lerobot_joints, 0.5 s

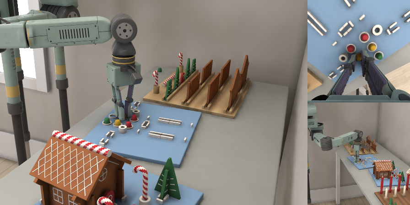R joints 90 92 -84 123 -85 94 67, 580 -195 36, 0 0 -100, -57 -82 0, 14. Torso joints 618. Base. Camera 1005 -1017 474, -34 85 -40, 92 39 3
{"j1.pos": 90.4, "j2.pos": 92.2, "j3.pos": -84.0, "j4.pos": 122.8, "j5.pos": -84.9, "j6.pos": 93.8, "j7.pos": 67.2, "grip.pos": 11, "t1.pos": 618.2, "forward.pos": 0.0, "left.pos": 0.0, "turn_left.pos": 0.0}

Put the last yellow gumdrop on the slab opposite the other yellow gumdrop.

{"j1.pos": 90.2, "j2.pos": 92.4, "j3.pos": -84.0, "j4.pos": 122.8, "j5.pos": -85.0, "j6.pos": 93.9, "j7.pos": 67.4, "grip.pos": 20, "t1.pos": 618.2, "forward.pos": 0.0, "left.pos": -0.1, "turn_left.pos": 0.0}
